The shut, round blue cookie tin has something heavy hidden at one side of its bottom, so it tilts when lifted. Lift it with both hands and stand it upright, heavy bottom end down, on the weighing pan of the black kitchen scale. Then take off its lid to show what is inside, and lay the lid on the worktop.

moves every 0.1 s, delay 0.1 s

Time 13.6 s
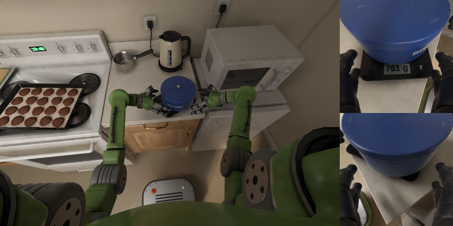C559 R534661363432564535546500589126t519426647i518574647m482574647r482426647e551618268 L484661361566564539551500414126t518574647i518426647m482426647r482574647e445633260

R506485488500500499500 L496473497t500491500i500509500m500509500r500491500
R508478483498503497500 L497461497498498502500t500489500i500512500m500511500r500489500
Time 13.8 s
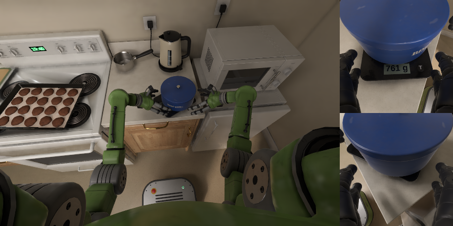C559 R535659361432564535546500589126t519426647i518574647m482574647r482426647e551617266 L484657361566564540551500414126t518572647i518429647m482429647r482571647e445631260

R508475480496506495500 L501454499495495505500t500490499i500511499m500511499r500490499
R507474479495507493500 L512458506493493508500t500493499i500511499m500511499r500490499
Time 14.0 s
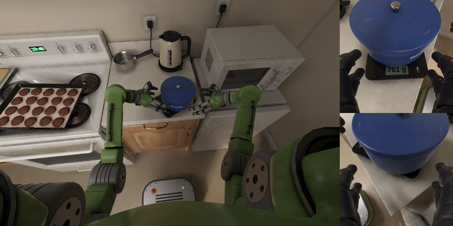C559 R537654358435567536549500587126t519426647i518574647m482574647r482426647e549614262 L483648361563567540553500415111t518564647i518437647m482436647r482563647e446628263

R506474479495508493500 L524468514491491511500t500494500i500512500m500511500r500489500
R506475479494508493500 L533481522490490512500t500494500i500513500m500512500r500488500
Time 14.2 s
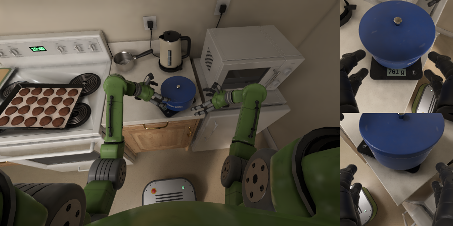C559 R539649354441572538554500584126t519426647i518574647m482574647r482426647e548614258 L487640363556573539558498419099t518559646i518444646m482443646r482557647e449622270

R505476479494508493500 L539492526491490511500t500494500i500513497m500513498r500488499
R499502498499500500500 L500500500500500500500t500493500i500512492m500512494r500488495
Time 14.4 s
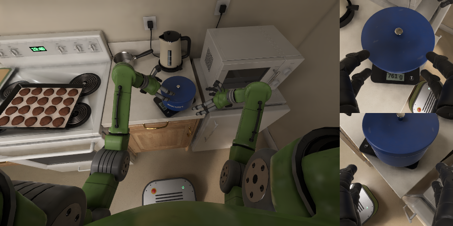C559 R540646353444573539556499583126t519426647i518574647m482574647r482426647e547614258 L489638365553576538560498420087t518555647i518452646m482451647r482550647e449622270

R498502497 Lt500492500i500513486m500513488r500488489
Lt500491499i500512488m500512487r500487486
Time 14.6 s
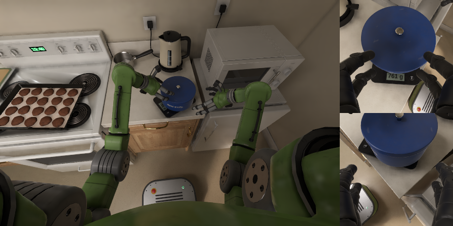C559 R540646353444573539556499583126t519426647i518574647m482574647r482426647e547614257 L489639365553576538561498420074t518551647i518461641m482460643r482541644e449622270

Lt500491495i500509492m500510490r500489489
Lt500491491i500503497m500503495r500497494
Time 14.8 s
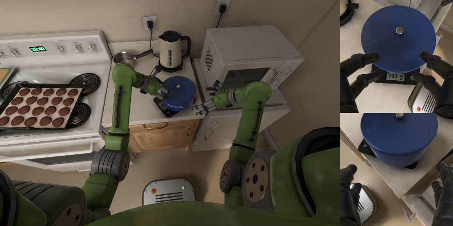C559 R540646353444573539556499583126t519426647i518574647m482574647r482426647e548614257 L489639365553576538561498420060t518545646i518469632m482468634r482533634e449622270

R500499499500500500500 Lt500490487i500502499m500502498r500498498
Lt500488489m500502500r500498500
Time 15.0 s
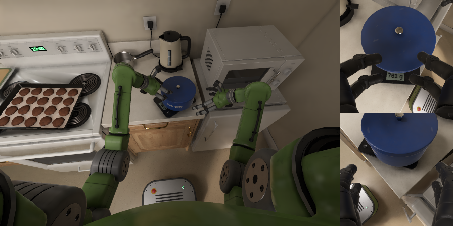C559 R540646353444573539556499583126t519426647i518574647m482574647r482426647e548614258 L489639365553576538561498420051t518538640i518471631m482470631r482530631e449622270

Lt500493498i500503499m500504499r500496499
Lt500503505i500504499m500505499r500495499
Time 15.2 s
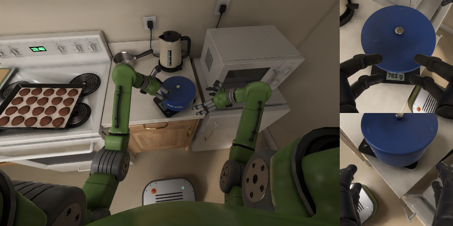C559 R540646353444573539556499583126t519426647i518574647m482574647r482426647e547614257 L489639365553576538561498420043t518531632i518472631m482472631r482529631e449622270

Lt500504505i500504499
Lt500502500
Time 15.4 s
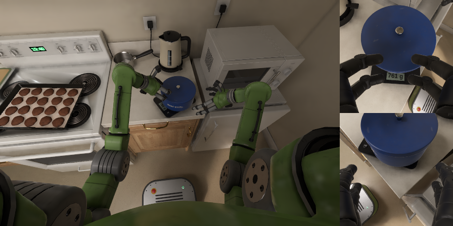C559 R540646353444573539556499583126t519426647i518574647m482574647r482426647e548614257 L489639365553576538561498420043t518533637i518474630m482475630r482526630e449622270

Lt500498497
Lt500498497
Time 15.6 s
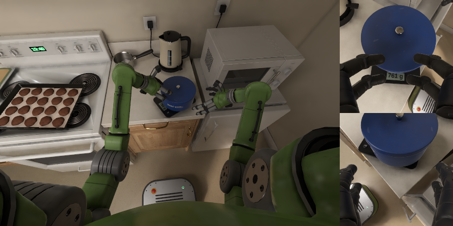C559 R540646353444573539556499583126t519426647i518574647m482574647r482426647e548614257 L489639365553576538561498420040t518532635i518476630m482476630r482525630e449622270

Lt500499498
R498505501500498501500 L493504495502502498500
R497511506501496503500e503499508 L487509491504504495500
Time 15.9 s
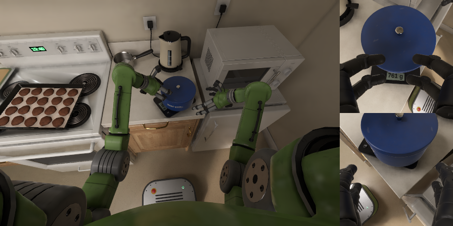C559 R539647353443572538555500583126t519426647i518574647m482574647r482426647e548615258 L488639364554575538560498420040t518532634i518476630m482476630r482525630e448622269

R497508506e503499507 L489508492504503495500
hold
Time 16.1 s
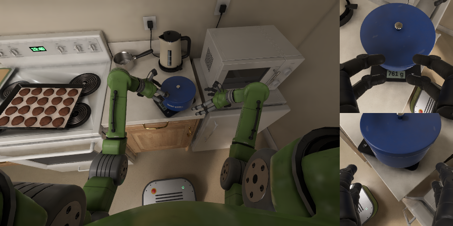C559 R539649355440571537553500585126t519426647i518574647m482574647r482426647e549614260 L485641362558572539557499418040t518532634i518476630m482476630r482525630e447625266

L500500499t500499500r500499500
R507500500500501498500 L505493503498498502500t500502500i500496501m500496501r500503501
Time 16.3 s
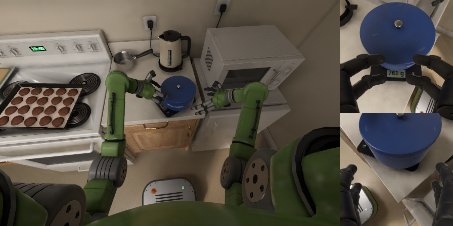C559 R539649355440571538553500585126t519426647i518574647m482574647r482426647e549614260 L486641362558571540557499418040t518532634i518476630m482476630r482524630e447625266

R515503501498504496500 L511487509495496505500t500496497
R523506504496506494500 L523487517493493509500i500497501m500497501
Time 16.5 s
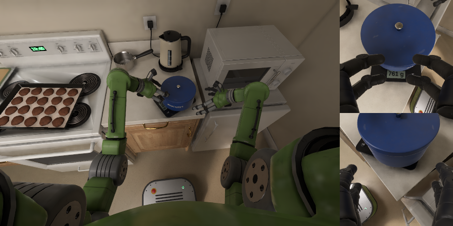C559 R542650355443573538555500583126t519426647i518574647m482574647r482426647e549614261 L488639364555574539560498420042t518532633i518473630m482473630r482526630e448622270

R530508506494507493500 L534493523492491511500
R533509506493508492500 L540498526491490511500
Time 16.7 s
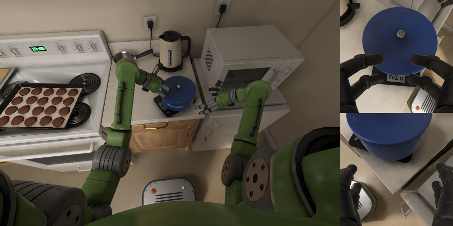C559 R549652357449577537560500580126t519426647i518574647m482574647r482426647e551614263 L495637370546581537565498424040t518528631i518472631m482472631r482527631e453617277

R533508505494509492500 L541500526491489511500
R528506504495508492500 L537500522492490511500
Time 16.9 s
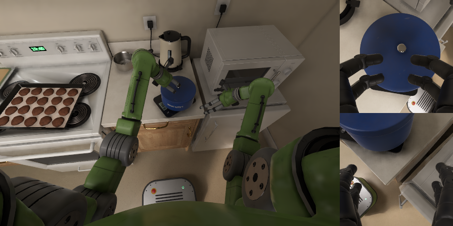C559 R556654358456582537565501576126t519426647i518574647m482574647r482426647e552613265 L503638375536587533571498430039t518528631i518472631m482472631r482527631e460610285

R522505503496506493500 L530499517494492509500
R513502501497504495500 L518499510497495505500
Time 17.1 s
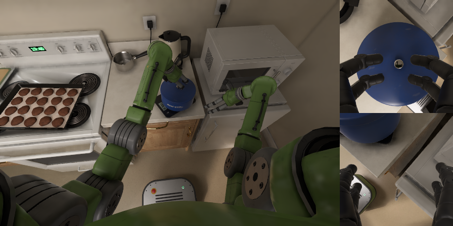C559 R561656359462585536568500573126t519426647i518574647m482574647r482426647e552613267 L510638379527591530575499434039t518528631i518472631m482472631r482527631e466604291

R504500499
hold
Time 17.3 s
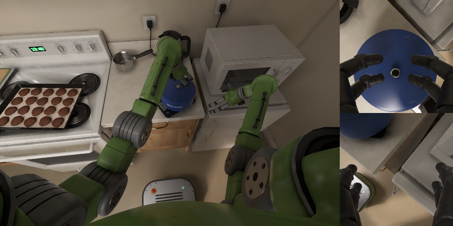C559 R563656359464586535569500572126t519426647i518574647m482574647r482426647e552612267 L511638380525592530576500435039t518528631i518472631m482472631r482527631e467602293

hold
L499499499500500500500
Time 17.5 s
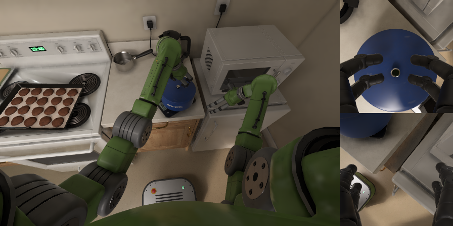C559 R563656359464587535570500572126t519426647i518574647m482574647r482426647e553613268 L511638381526592530576500435039t518528631i518472631m482472631r482527631e468603293

hold
hold
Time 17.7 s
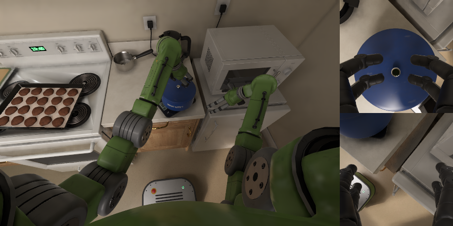C559 R563656359464587535569499572126t519426647i518574647m482574647r482426647e553613268 L512638381525592530576500435039t518528631i518472631m482472631r482527631e468602293

R499500500
hold
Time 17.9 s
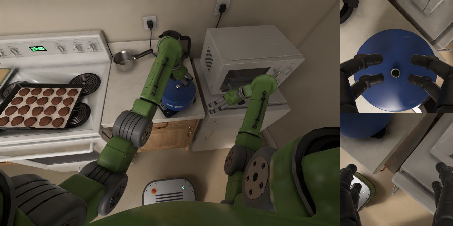C559 R563656359464586535569500572126t519426647i518574647m482574647r482426647e553613268 L511638381525592530576500435039t518528631i518472631m482472631r482527631e468602293

hold
L498511498
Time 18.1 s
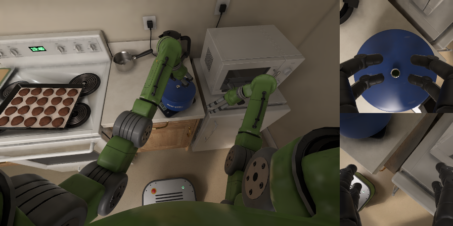C559 R563656359464587535569500572126t519426647i518574647m482574647r482426647e553613268 L511638381525592530576500435039t518528631i518472631m482472631r482527631e468602293

L499523499
L499524500
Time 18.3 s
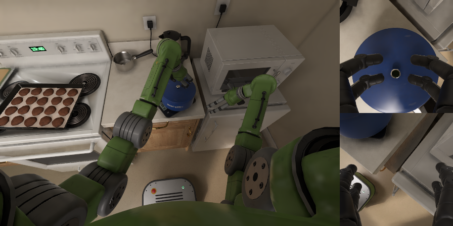C559 R563656359464586535569499572126t519426647i518574647m482574647r482426647e553613268 L512643381526592530576500435039t518528631i518472631m482472631r482527631e468605293

L499518499
L499510498
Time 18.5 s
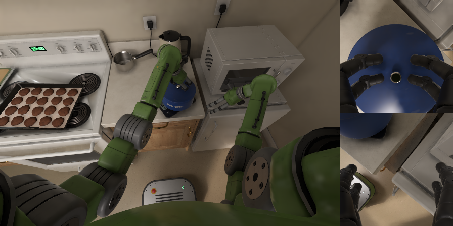C559 R563656359464587535569500572126t519426647i518574647m482574647r482426647e553613268 L511648381525592530576500435039t518528631i518472631m482472631r482527631e467607292

hold
hold
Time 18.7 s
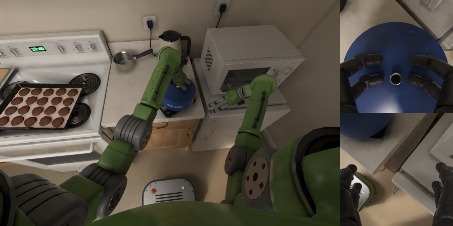C559 R563656359464586535569500572126t519426647i518574647m482574647r482426647e553613268 L512648381526592530576500435039t518528631i518472631m482472630r482527630e467607292

L499501499t500493500i500506500m500505500r500495500
Lt500488500i500511500m500511500r500489500
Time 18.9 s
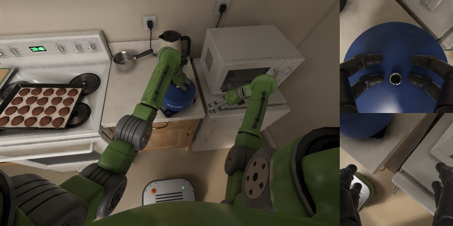C559 R563656359464586535569500572126t519426647i518574647m482574647r482426647e553613268 L512648381526592530576500435037t518526631i518473631m482473630r482527630e467607292

Lt500488500i500512500m500512500r500488500
Lt500492500i500505500m500510500r500490500
